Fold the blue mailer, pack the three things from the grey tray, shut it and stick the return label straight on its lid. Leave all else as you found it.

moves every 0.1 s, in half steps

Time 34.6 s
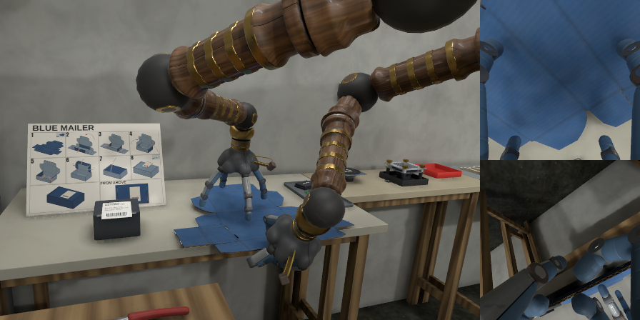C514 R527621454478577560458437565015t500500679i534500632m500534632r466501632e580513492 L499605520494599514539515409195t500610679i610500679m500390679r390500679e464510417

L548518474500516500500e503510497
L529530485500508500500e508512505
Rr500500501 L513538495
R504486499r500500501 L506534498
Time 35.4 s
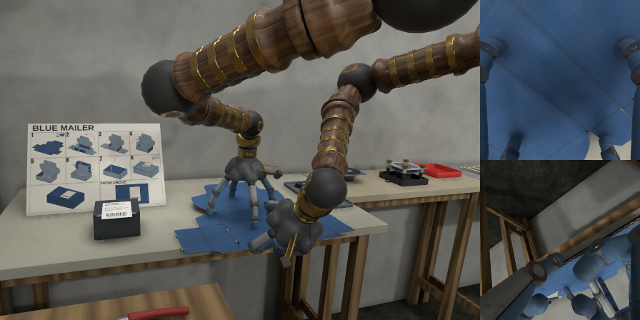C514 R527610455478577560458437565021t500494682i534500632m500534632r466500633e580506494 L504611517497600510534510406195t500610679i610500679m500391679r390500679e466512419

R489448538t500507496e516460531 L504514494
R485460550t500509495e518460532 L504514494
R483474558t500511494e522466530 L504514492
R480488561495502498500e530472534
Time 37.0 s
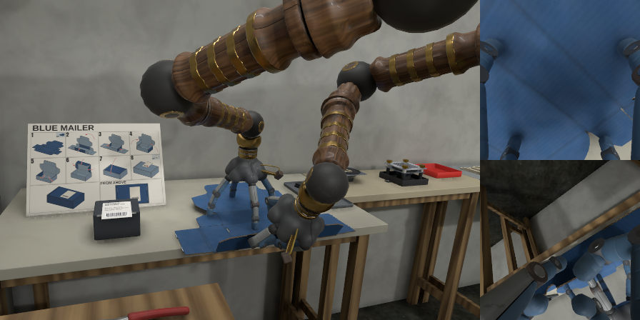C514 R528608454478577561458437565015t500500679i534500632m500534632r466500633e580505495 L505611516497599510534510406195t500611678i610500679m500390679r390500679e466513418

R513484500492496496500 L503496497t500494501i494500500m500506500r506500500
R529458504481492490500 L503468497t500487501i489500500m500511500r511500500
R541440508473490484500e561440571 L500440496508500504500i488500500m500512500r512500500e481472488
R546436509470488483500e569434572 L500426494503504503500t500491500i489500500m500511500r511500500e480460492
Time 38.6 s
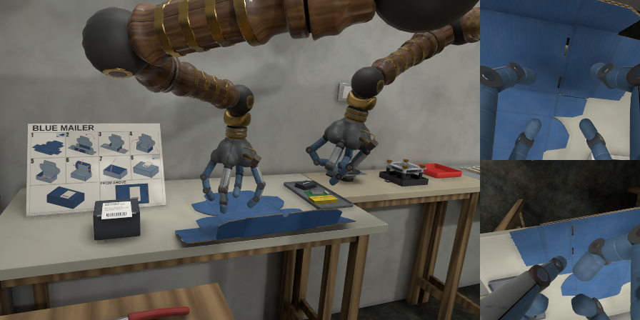C514 R569575493480598508415479549014t500500679i534500632m500534632r466500633e664461530 L495592485496600501473500404103t500567679i556500679m500445679r444500679e449494397

R500518598505482513500e561500492 L487506454492524503500t500488500i487500500m500512500r513500500
R494520598507482514500e551508494 L489522464494520500500t500487500i494500500m500506500r506500500
R491522597507484514500e543514495 L493532475496514500500t500487500i494500500m500505500r505500500
R491522597508484516500e537514495 L498534488i499500500m500501500r502500500
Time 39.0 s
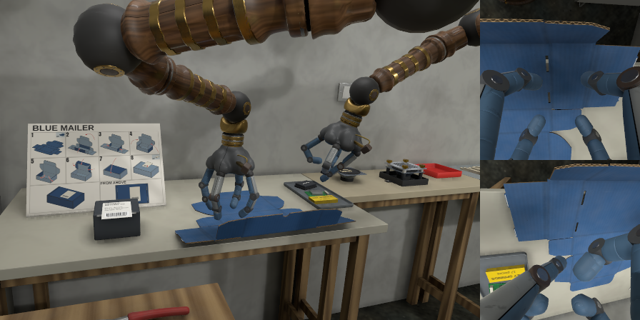C514 R567580515469595508412468536014t500500679i534500632m500534632r466500633e676461528 L493597478496600498460496408077t500551680i546500679m500454679r453500679e447494393

R490524595508484516500e526516497 L500536496t500491497i484500495m500515495r516500495
R487526592508484516500e516526498 L502534499t500497500i499500500m500501500r501500500
R481530588506484517500e509528501 L501534497t500495499i495500499m500505499r505500499
R478534585506484517500e497530503 L501534497t500499501i506500502m500494502r494500502
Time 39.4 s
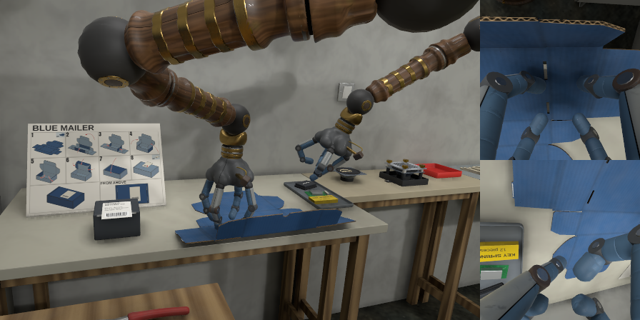C514 R563586535457590508413456523014t500500679i534500632m500534632r466500633e681465527 L493605478496600498461496408065t500545678i540500678m500460678r460500678e448498393

R472536581509486518500e487540505 L501532497r496500501
R468540574509486518500e477546506 L501532497
R464540569508486516500e467546508 L501528497
R462542563508488516500 L501524497
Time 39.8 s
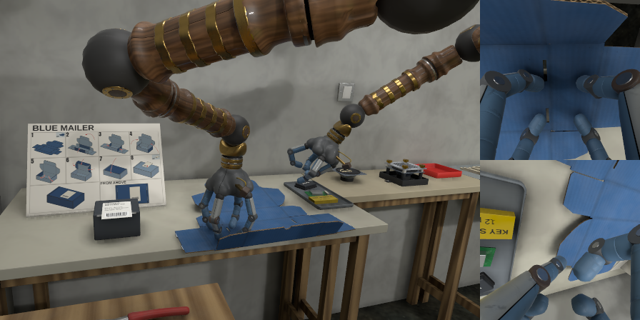C514 R555595553445583507417445511014t500500679i534500632m500534632r466500633e677473529 L493612478496600498461496408069t500545679i544500679m500456679r456500679e449502394

R462540559508488516500 L501518497
R462540559508488516500 L501508497
R464538554507488514500 Li501499501m501498501
R479526529503494509500 Li502499501
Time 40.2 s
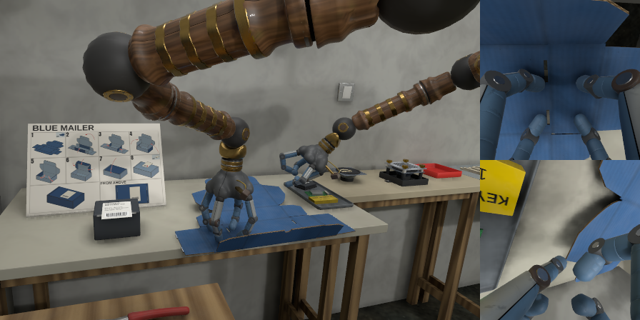C514 R548603565436577505423436501014t500500679i534500632m500534632r466500633e676494527 L493613478496600498461497408068t500545679i543501678m499457678r456500679e450504393

Lm502497501
L499506496499500503500
Li503498502m502496502
R499498496
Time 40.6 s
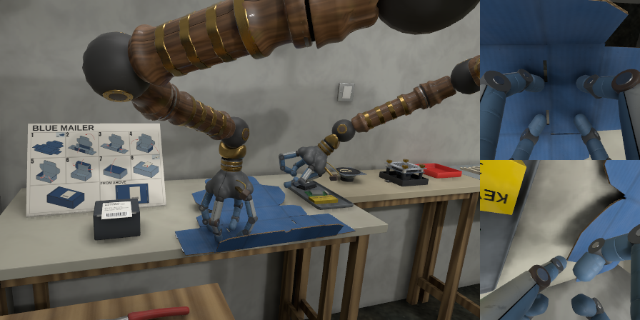C514 R547603565435576506424435501014t500500679i534500632m500534632r466500633e677497526 L493613478496600498461497408069t500545679i544500678m499456678r456500679e450504393

hold
R497510499500498500500
R491526499501496502500e485540493 Lm502496502
R479532495 Li503499501
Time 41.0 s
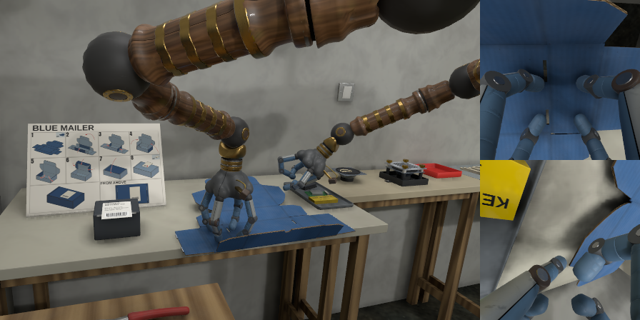C514 R546607566435576505424435499014t500500679i534500632m500534632r466500633e676501525 L493613478496600498461497408069t500545679i544500679m500456678r456500679e450504393

R464524488501498502500 Li504499501
R459504481501496502500
R469482475503492503500 L501508497m502495502
R485460471504486505500 Li503498502
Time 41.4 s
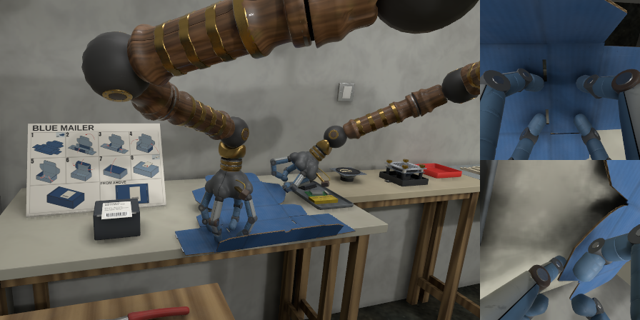C514 R538607561433574502426433495014t500500679i534500632m500534632r466500633e671504525 L493613478496600498461497408069t500545679i545500678m500456678r456500679e450503393

R502444470503480508500e530506493 Li503498502
R514448474502480506500t500501499 Lm501494502
R518470479501486504500t500500499
R520496484499496503500
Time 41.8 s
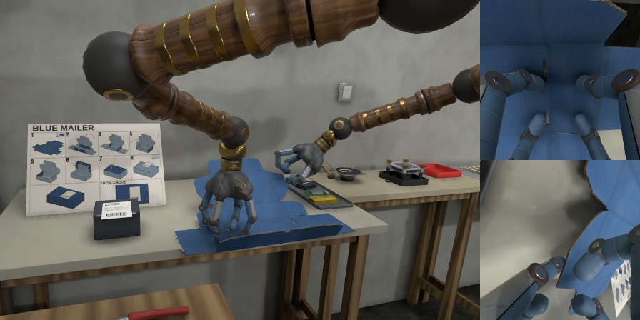C514 R541599556431572496429431485014t500501678i534500632m500534632r466500633e678504524 L493613478496600498461497408069t500545679i544500679m500456679r456500679e450503393

R524516489498506501500t500499500
R533524490499508498500
R543524490501506497500e520494497 Li504498502m501494502
R547518478502500499500e531496493 Lm501493502
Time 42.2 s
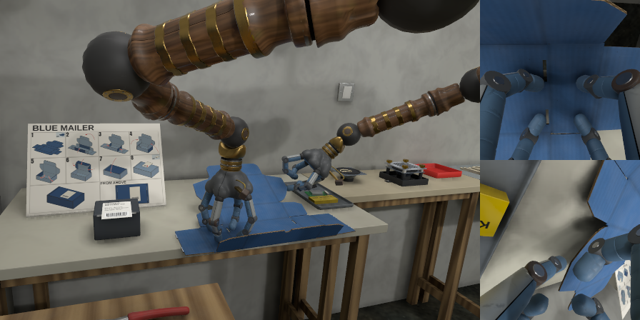C514 R549604554431573499428432488015t500500678i534500632m500534632r466500633e683503523 L493613478496600498461497408069t500545679i544500679m500456679r456500679e450503393

R551512458504492500500
R551508441506488500500 Li505499502
R550506434508488499500e543486488
R538504448506490500500e529490491
